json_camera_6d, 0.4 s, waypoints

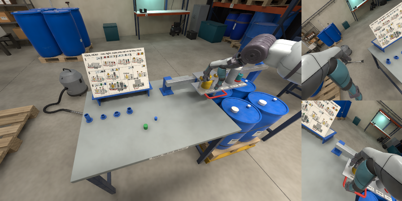R 354 -104 654, 1 73 69, -27 -66 70, 64, tips 22 15 153, 33 100 155, 9 101 154. L -648 -32 340, 0 72 70, 25 68 -69, 119, tips 21 14 152, 30 -130 154, 6 -130 154. Base. Head -14 44. Camera 647, 0 -72 -69
{"right": {"position": [0.354, -0.104, 0.654], "rotation": [-0.962, 0.191, -0.194, -0.272, -0.658, 0.702], "gripper": 0.064, "thumb": [0.022, 0.015, 0.153], "index": [0.033, 0.100, 0.155], "middle": [0.009, 0.101, 0.154]}, "left": {"position": [-0.648, -0.032, 0.340], "rotation": [0.968, -0.175, 0.178, 0.250, 0.676, -0.694], "gripper": 0.119, "thumb": [0.021, 0.014, 0.152], "index": [0.030, -0.130, 0.154], "middle": [0.006, -0.130, 0.154]}, "base": [0.000, 0.000, 0.000], "head": [-0.246, 0.766]}

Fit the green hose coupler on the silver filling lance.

{"right": {"position": [0.268, -0.047, 0.651], "rotation": [-0.962, 0.188, -0.200, -0.274, -0.655, 0.704], "gripper": 0.065, "thumb": [0.021, 0.015, 0.153], "index": [0.033, 0.100, 0.155], "middle": [0.009, 0.101, 0.154]}, "left": {"position": [-0.649, -0.032, 0.341], "rotation": [0.968, -0.175, 0.178, 0.249, 0.676, -0.693], "gripper": 0.119, "thumb": [0.021, 0.013, 0.152], "index": [0.030, -0.130, 0.154], "middle": [0.006, -0.130, 0.154]}, "base": [0.000, 0.000, 0.000], "head": [-0.246, 0.766]}
